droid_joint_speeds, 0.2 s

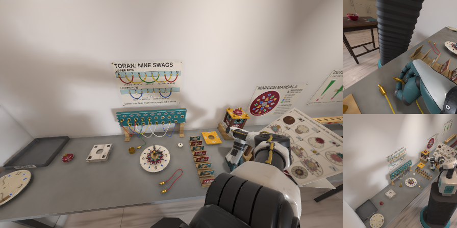R joints -29 72 52 116 -95 -117, 31 -610 28, -41 10 -91, 24 97 -1, 2, tips 18 34 106, 18 58 108, 6 44 66, -10 40 59, -21 41 53. Torso joints 417. Base. Head -45 35. Camera 53 -70 717, 58 -58 -58, -71 -71 0

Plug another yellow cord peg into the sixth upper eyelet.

[-0.03, 0.27, 0.31, 0.28, -0.10, 0.53, 1.00, 0.000, 0.000, 0.000, 0.000, 0.000, 0.000, 0.000, 0.000, -0.009, 0.000, 0.005, -0.003, -0.001, 0.004, -0.010, 0.000, 0.000, 0.000, 0.00, 0.00, 0.00]
